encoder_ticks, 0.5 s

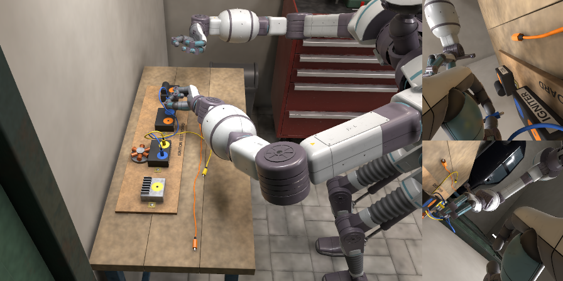R joints 72 54 -39 80 -16 70 -7, 811 -286 233, 68 69 25, -71 70 1, 11, tips 24 36 133, 26 81 135, 9 54 93. L joints 113 30 -105 99 -24 -17 29, 845 -129 101, 93 -26 -26, 27 96 0, 0, tips 25 -44 133, 27 -68 136, 9 -56 79. Torso joints 420. Base. Camera 657 1020 972, 1 -73 -68, -100 -3 1
2869,2665,1610,2954,1866,2849,1967,11,24,36,133,26,81,135,9,54,93,3329,2394,850,3173,1772,1855,2382,0,25,-44,133,27,-68,136,9,-56,79,420,0,0,2048

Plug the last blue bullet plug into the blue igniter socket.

2872,2664,1607,2955,1863,2847,1972,11,24,36,134,25,81,135,9,54,93,3319,2396,858,3171,1762,1858,2381,0,25,-48,131,28,-63,133,9,-56,79,420,0,0,2048
